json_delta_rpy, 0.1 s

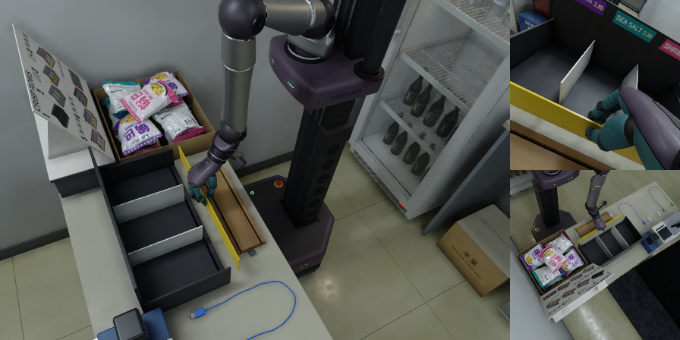R 463 197 917, -1 23 -97, 100 3 0, 0, tips 15 38 124, 24 52 126, 6 52 126, -10 42 56, -22 42 51. Base. Camera 683 838 1896, -32 -55 -77, -90 42 8

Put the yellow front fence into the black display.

{"arm": {"position": {"x": 9.2, "y": -0.2, "z": -4.2}, "rotation": {"roll": -0.3, "pitch": -0.9, "yaw": 0.0}}}
